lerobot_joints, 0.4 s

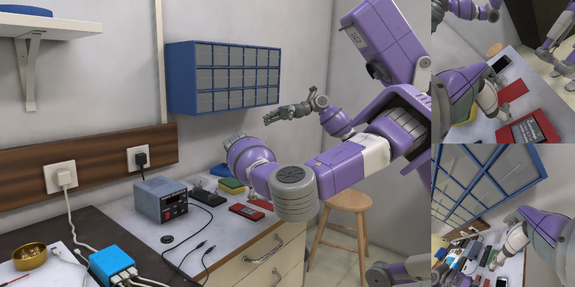R joints 78 27 -10 103 -103 72 -120, 592 -75 985, -10 95 -29, 99 7 -11, 96, tips 15 -12 123, 21 106 124, 4 106 125, -13 107 122. L joints 74 66 -38 108 -75 79 121, 441 241 774, 0 0 -100, 0 100 0, 32, tips 16 -14 109, 16 -79 109, 6 -43 74, -10 -40 66. Torso joints 267. Camera -75 975 1180, 68 -69 -24, -71 -70 -1
{"right_j1.pos": 77.7, "right_j2.pos": 27.2, "right_j3.pos": -9.7, "right_j4.pos": 102.8, "right_j5.pos": -102.8, "right_j6.pos": 71.6, "right_j7.pos": -120.2, "right_grip.pos": 100, "right_thumb_x.pos": 14.9, "right_thumb_y.pos": -12.0, "right_thumb_z.pos": 123.1, "right_index_x.pos": 21.1, "right_index_y.pos": 105.6, "right_index_z.pos": 124.2, "right_middle_x.pos": 3.9, "right_middle_y.pos": 106.3, "right_middle_z.pos": 125.3, "right_ring_x.pos": -12.6, "right_ring_y.pos": 106.7, "right_ring_z.pos": 121.6, "left_j1.pos": 74.4, "left_j2.pos": 66.5, "left_j3.pos": -38.2, "left_j4.pos": 108.2, "left_j5.pos": -75.2, "left_j6.pos": 78.5, "left_j7.pos": 120.6, "left_grip.pos": 34, "left_thumb_x.pos": 16.1, "left_thumb_y.pos": -14.1, "left_thumb_z.pos": 108.8, "left_index_x.pos": 15.7, "left_index_y.pos": -79.4, "left_index_z.pos": 109.2, "left_middle_x.pos": 6.0, "left_middle_y.pos": -43.5, "left_middle_z.pos": 74.1, "left_ring_x.pos": -10.0, "left_ring_y.pos": -39.9, "left_ring_z.pos": 65.6, "t1.pos": 266.7}

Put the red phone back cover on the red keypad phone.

{"right_j1.pos": 77.6, "right_j2.pos": 27.2, "right_j3.pos": -9.7, "right_j4.pos": 102.8, "right_j5.pos": -102.8, "right_j6.pos": 71.6, "right_j7.pos": -120.3, "right_grip.pos": 100, "right_thumb_x.pos": 14.9, "right_thumb_y.pos": -12.0, "right_thumb_z.pos": 123.1, "right_index_x.pos": 21.1, "right_index_y.pos": 105.6, "right_index_z.pos": 124.2, "right_middle_x.pos": 3.9, "right_middle_y.pos": 106.3, "right_middle_z.pos": 125.3, "right_ring_x.pos": -12.6, "right_ring_y.pos": 106.7, "right_ring_z.pos": 121.6, "left_j1.pos": 74.8, "left_j2.pos": 65.2, "left_j3.pos": -38.8, "left_j4.pos": 109.1, "left_j5.pos": -76.4, "left_j6.pos": 78.1, "left_j7.pos": 122.4, "left_grip.pos": 34, "left_thumb_x.pos": 16.0, "left_thumb_y.pos": -14.0, "left_thumb_z.pos": 108.8, "left_index_x.pos": 15.0, "left_index_y.pos": -79.4, "left_index_z.pos": 109.2, "left_middle_x.pos": 6.0, "left_middle_y.pos": -43.1, "left_middle_z.pos": 73.6, "left_ring_x.pos": -10.1, "left_ring_y.pos": -40.1, "left_ring_z.pos": 65.4, "t1.pos": 266.7}
